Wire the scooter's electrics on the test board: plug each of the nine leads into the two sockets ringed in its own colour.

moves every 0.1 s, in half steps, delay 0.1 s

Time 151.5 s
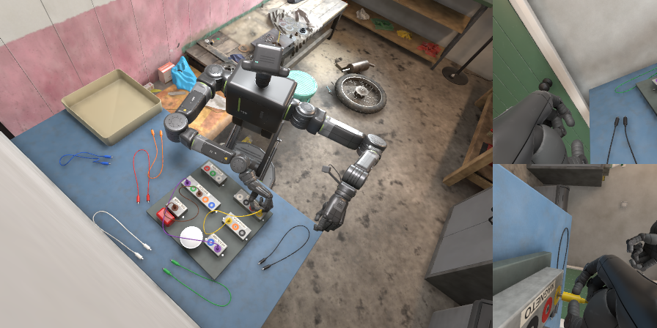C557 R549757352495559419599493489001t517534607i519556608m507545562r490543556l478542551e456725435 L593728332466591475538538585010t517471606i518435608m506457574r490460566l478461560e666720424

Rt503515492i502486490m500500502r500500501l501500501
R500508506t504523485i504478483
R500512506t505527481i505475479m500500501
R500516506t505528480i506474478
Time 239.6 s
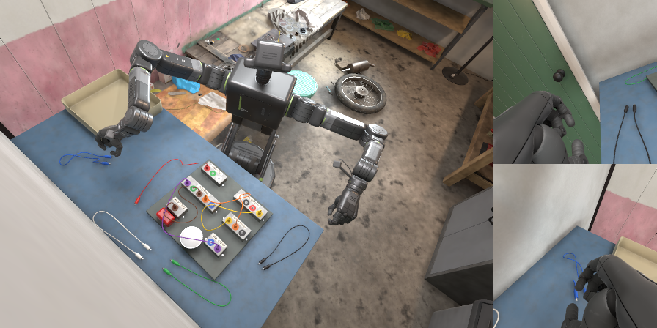C557 R404725389482592465411500546011t518529607i517566608m506543574r490540566l479539559e425681480 L610728339468590471528538588011t518471606i518435608m506456574r490460566l479461560e670719435

B499501550
B497501540
B497501527
B498500512
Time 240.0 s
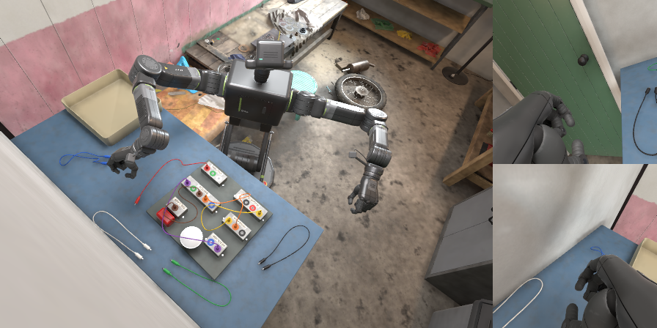C557 R421725369487592463405500533011t518529607i517566608m506543574r490540566l479539559e431681456 L633728349473590467515538591011t518471606i518435608m506456574r490460566l479461560e679719454

hold
hold
hold
hold
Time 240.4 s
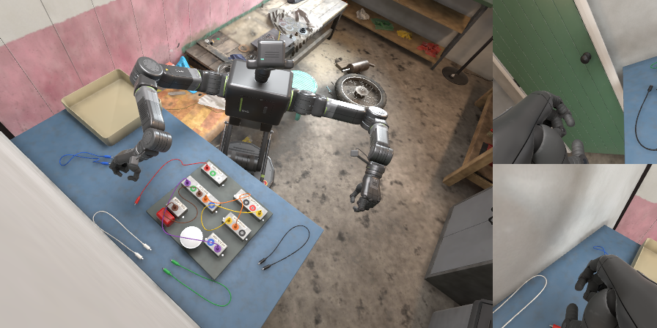C557 R421726368488592463405500532011t518529607i517566608m506543574r490540566l479539559e432681454 L633728351474590466515538591011t518471606i518435608m506456574r490460566l479461560e680719457

hold
hold
hold
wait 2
R502500501498500499500
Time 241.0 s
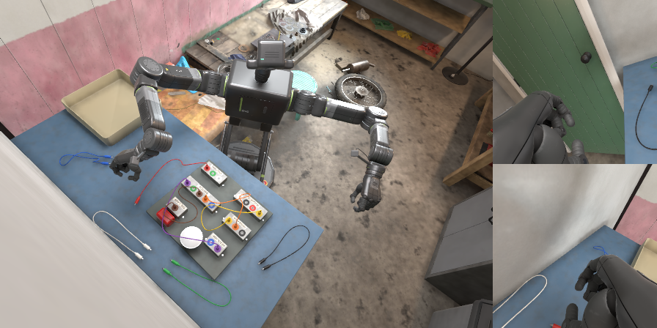C557 R422725368488592463405500532011t518529607i517566608m506543574r490540566l479539559e432681454 L634728351473590466515538591011t518471606i518435608m506456574r490460566l479461560e680719457

R506502498494502493500
R511504495488502487500e499496504
R518506489484504481500e498496509
R525506487481506476500e496498509
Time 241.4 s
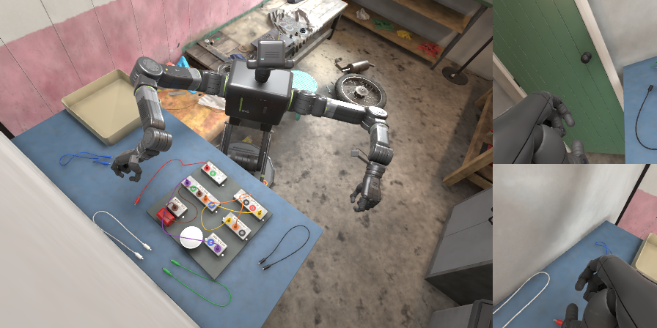C557 R423726367492591459406506533011t518529607i517566608m506543574r490540566l479539559e432681455 L634728351473590466515538591011t518471606i518435608m506456574r490460566l479461560e680719457

R533508485474508468500e493500510
R541506482470510461500e492496517
R548502480467516455500e492496517
R552496479465520448500e490498517
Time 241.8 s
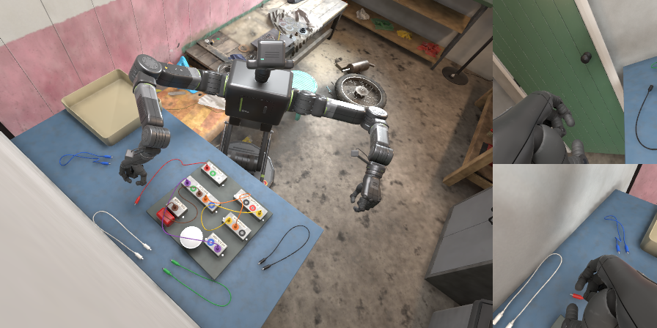C557 R431728363509582444412533534011t518529607i517566608m506543574r490540566l479539559e431680457 L634728351473590466515538591011t518471606i518435608m506456574r490460566l479461560e680719457

R560488477464524439500e489500520
R564480478464530429500e489498522
R566466477464534423500e490496524
R565454480466538414500e487498528
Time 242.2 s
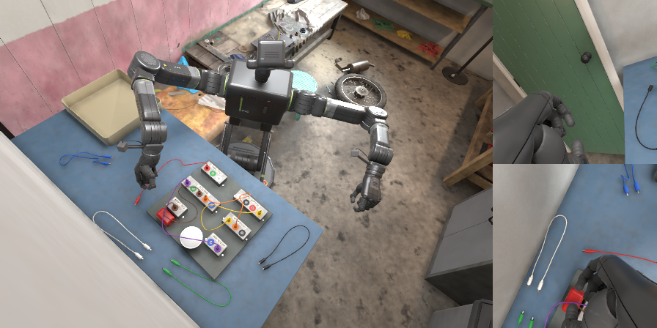C557 R445725357527557422443574534011t518529607i517566608m506543574r490540566l479539559e429679461 L634728351473590466515538591011t518471606i518435608m506456574r490460566l479461560e680719457

R561442481467544405500e487500527
R551432484472548398500e485502529
R542420486478550390500e485502529
R529412492481552381500e485504529
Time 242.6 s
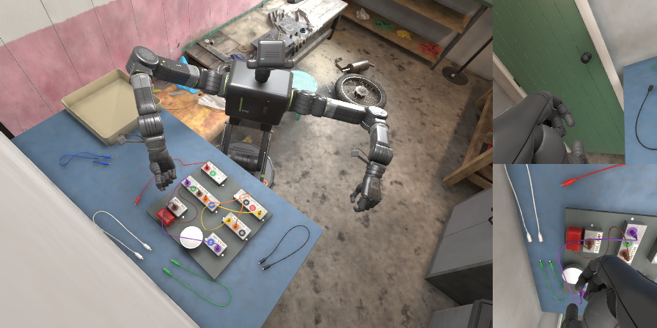C557 R458712351524518405513597522011t518529607i517566608m506543574r490540566l479539559e427679466 L634728351473590466515538591011t518471606i518435608m506456574r490460566l479461560e680719457

R513404494486552375500e484506531
R495406497490552368500e484508531
R477408500494550365500e485508529
R460414505495546362500
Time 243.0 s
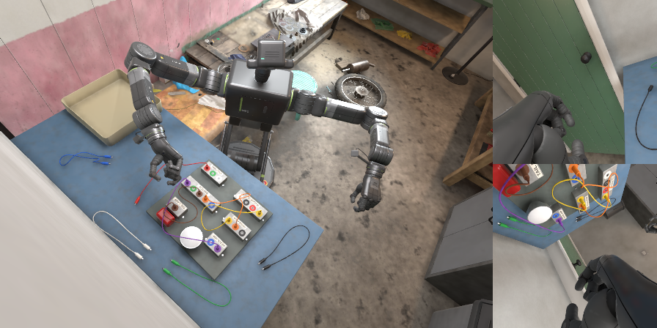C557 R460692349491502400588547493011t518529607i517566608m506543574r490540566l479539559e424679473 L634728351473590466515538591011t518471606i518435608m506456574r490460566l479461560e680719457

R446422507496546360500
R434438508497544362500
R425454508495546364500
R423474507495546371500e498502507
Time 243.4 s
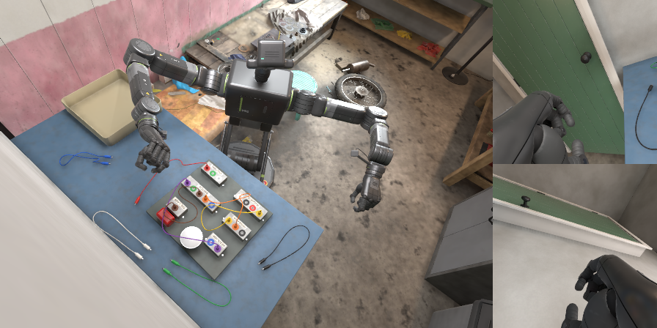C557 R449677350469524408580453461011t518529607i517566608m506543574r490540566l479539559e422680478 L634728351473590466515538591011t518471606i518435608m506456574r490460566l479461560e680719457

R425490506496546381500e504496499
R427506508496548389500e509490493
R434520510496552397500e511486487
R444534514499554407500e515484479
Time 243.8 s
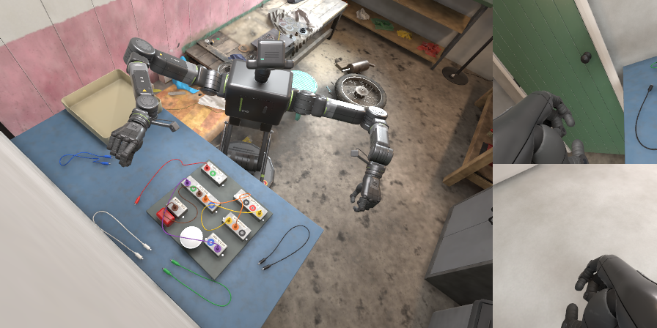C557 R433676351474550418498414448011t518529607i517566608m506543574r490540566l479539559e422679479 L634728351474590466515538591011t518471606i518435608m506456574r490460566l479461560e680719457

R455546519501554415500e518482476
R469556523506556424500e520482476
R481558530508554433500e521482471
R493560535511552441500e521484471
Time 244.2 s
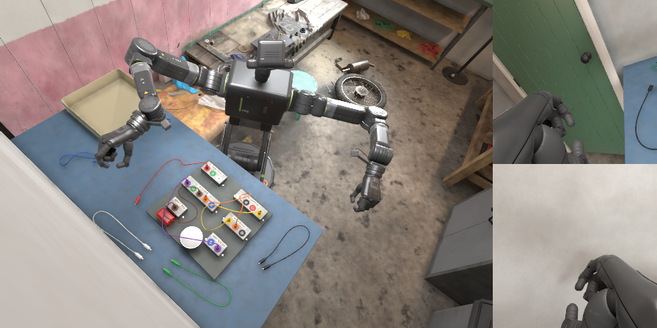C557 R424687355481566428430439463011t518529607i517566608m506543574r490540566l479539559e425676474 L634728351474590466515538591011t518471606i518435608m506456574r490460566l479461560e680719457

R501558539511552449500e522486473
R508556543515550456500e522486473
R514550544515544463500e520488476
R519542545514540469500
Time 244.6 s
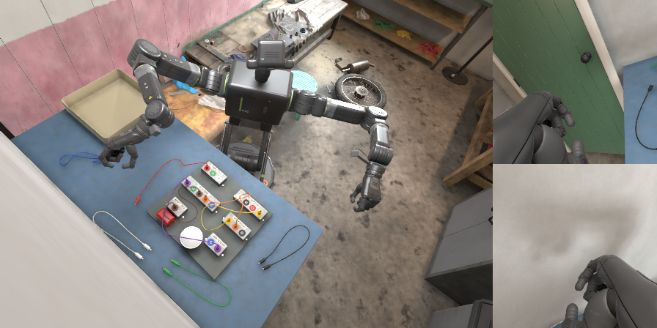C557 R423700363484579440404475491011t518529607i517566608m506543574r490540566l479539559e429674469 L634728351474590467515538591011t518471606i518435608m506456574r490460566l479461560e680719457

R521538544516538475500
R522530542517534479500
R521524538514528482500
R518516534511522487500
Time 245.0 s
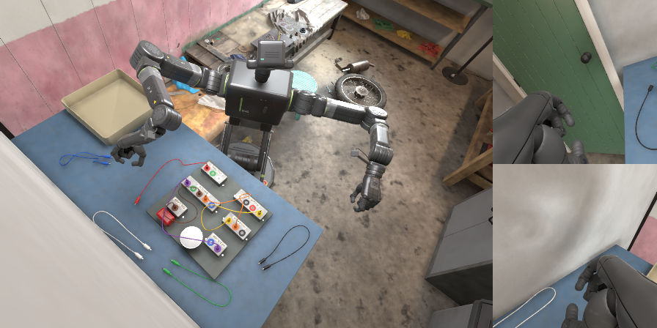C557 R428709373486587454402493517011t518529607i517566608m506543574r490540566l479539559e433672465 L634728351474590466515538591011t518471606i518435608m506456574r490460566l479461560e680719457

R514512527510518491500
R510508520509512493500
R506506513505508495500
hold
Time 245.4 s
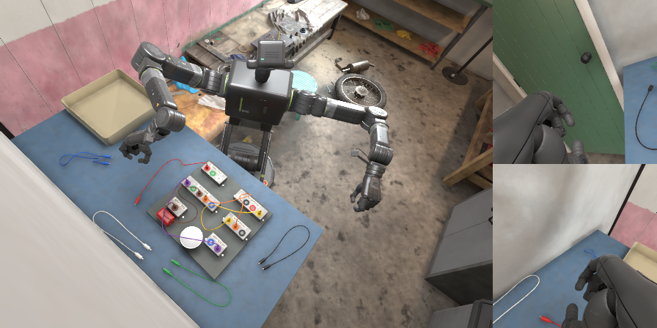C557 R431712379487592462405499531011t518529607i517566608m506543574r490540566l479539559e434671463 L634728351473590466515538591011t518471606i518435608m506456574r490460566l479461560e680719457

R499498504
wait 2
R497502503
R496514499
R494534493e487524485
